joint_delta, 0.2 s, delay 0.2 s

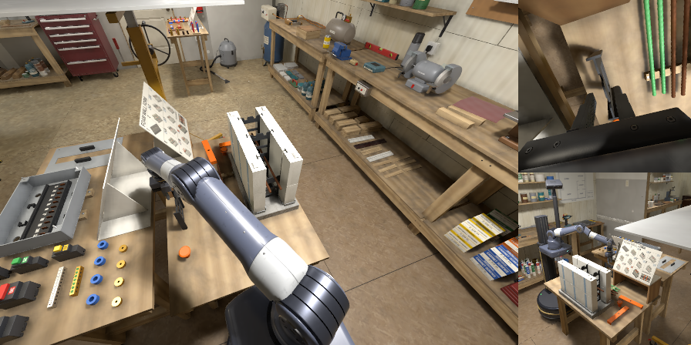R joints -26 81 26 0 73 26, 661 294 186, 0 0 -100, -1 -100 0, 32. Torso joints 574. Base. Head -20 47. Camera 17 127 920, 64 -24 -73, -35 -94 0

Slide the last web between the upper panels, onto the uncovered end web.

R496522521499450504500 B500500500
